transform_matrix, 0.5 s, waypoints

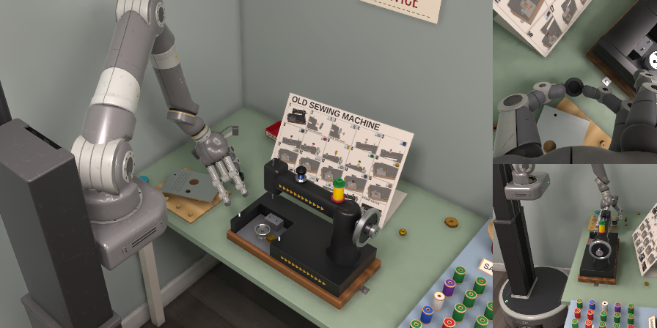R 583 105 95, 34 -43 -84, -76 -65 3, 27, tips 0 -28 158, 30 109 169, 0 23 160, -30 115 165. Base. Camera -494 -939 1321, 57 54 -62, 67 -74 -2
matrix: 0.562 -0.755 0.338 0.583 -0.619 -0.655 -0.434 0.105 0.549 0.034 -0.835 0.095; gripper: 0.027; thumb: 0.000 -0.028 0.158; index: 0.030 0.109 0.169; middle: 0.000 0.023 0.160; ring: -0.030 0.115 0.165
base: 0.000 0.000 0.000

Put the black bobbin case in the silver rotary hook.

matrix: 0.471 -0.829 0.301 0.514 -0.654 -0.558 -0.511 0.017 0.591 0.043 -0.805 0.125; gripper: 0.013; thumb: 0.000 -0.025 0.156; index: 0.030 0.107 0.171; middle: 0.000 0.020 0.159; ring: -0.030 0.114 0.165
